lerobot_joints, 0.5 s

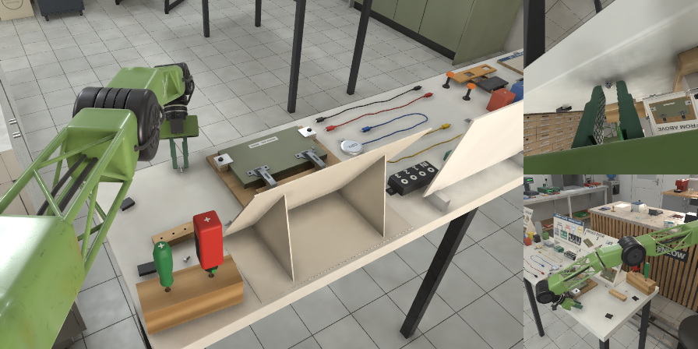R joints -6 94 22 -9 109 -11, 1011 68 8, -67 -22 -71, 31 -95 0, 18. Torso joints 867. Base. Camera 154 -231 776, 75 7 -66, 13 -99 3
{"j1.pos": -6.2, "j2.pos": 93.7, "j3.pos": 22.1, "j4.pos": -8.8, "j5.pos": 108.6, "j6.pos": -11.5, "grip.pos": 17, "t1.pos": 866.5, "forward.pos": 0.0, "left.pos": 0.0, "turn_left.pos": 0.0}

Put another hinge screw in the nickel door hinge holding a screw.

{"j1.pos": -6.2, "j2.pos": 94.1, "j3.pos": 21.3, "j4.pos": -8.8, "j5.pos": 108.8, "j6.pos": -11.5, "grip.pos": 0, "t1.pos": 866.6, "forward.pos": 0.0, "left.pos": 0.1, "turn_left.pos": 0.0}
